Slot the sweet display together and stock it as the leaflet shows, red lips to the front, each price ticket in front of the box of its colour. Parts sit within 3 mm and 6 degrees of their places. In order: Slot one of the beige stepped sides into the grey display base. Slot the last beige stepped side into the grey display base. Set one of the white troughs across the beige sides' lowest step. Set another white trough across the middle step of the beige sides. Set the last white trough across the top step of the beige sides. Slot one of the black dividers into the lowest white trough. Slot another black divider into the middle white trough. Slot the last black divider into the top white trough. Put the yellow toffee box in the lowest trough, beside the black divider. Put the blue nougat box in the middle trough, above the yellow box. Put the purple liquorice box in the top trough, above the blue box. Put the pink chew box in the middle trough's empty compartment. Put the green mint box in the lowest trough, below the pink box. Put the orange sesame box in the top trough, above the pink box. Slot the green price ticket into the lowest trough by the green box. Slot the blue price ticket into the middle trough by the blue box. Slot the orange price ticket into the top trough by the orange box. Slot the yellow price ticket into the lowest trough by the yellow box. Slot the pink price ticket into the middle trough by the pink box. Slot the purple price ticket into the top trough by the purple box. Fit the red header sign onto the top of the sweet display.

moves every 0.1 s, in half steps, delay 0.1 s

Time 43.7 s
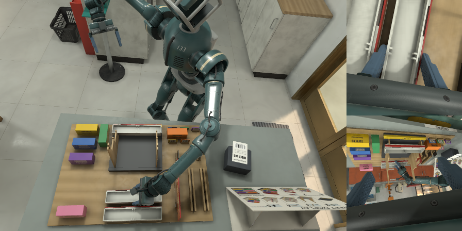C557 R439692463534571439587500549110e435669567 L483765302447585497495501600057e560699358

L499436508e521458495
L501420518
L500402530
L500394538
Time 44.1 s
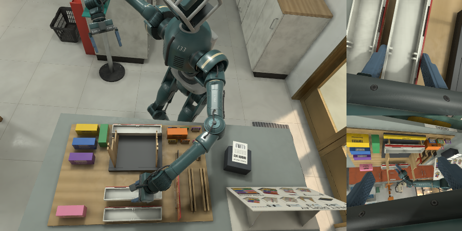C557 R439692462534571439587500549110e435669567 L483754304447585496494501600057e564692357

L498392543
L496392545
L497392547
L499392549500502500500
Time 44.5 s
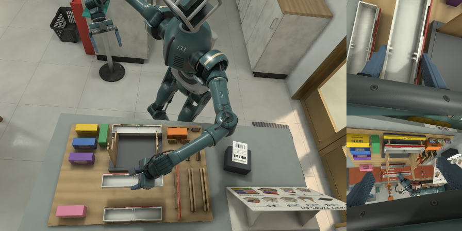C557 R439692463534571439587500549110e435669567 L482732312447585496494501600057e573682358

L499394549
L497396549e509458509
L496406557
L496422567
